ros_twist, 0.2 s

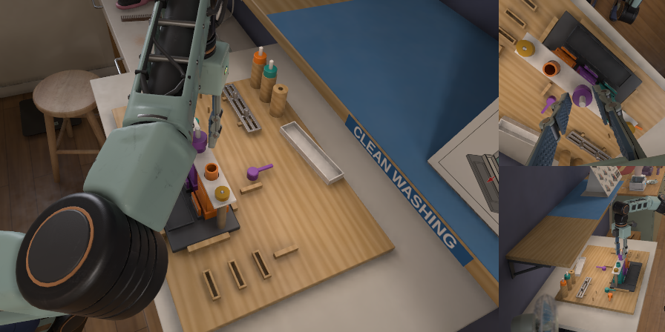R 536 -20 173, 0 0 -100, -59 81 0, 41. Base. Camera 250 -398 671, 48 41 -78, 72 -69 8

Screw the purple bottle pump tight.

twist: {linear: {x: 0.000, y: 0.000, z: 0.000}, angular: {x: 0.01, y: 0.02, z: 0.01}}
gripper: {position: 0.041}
cmd_vel: {linear: {x: 0.000, y: 0.000}, angular: {z: 0.00}}
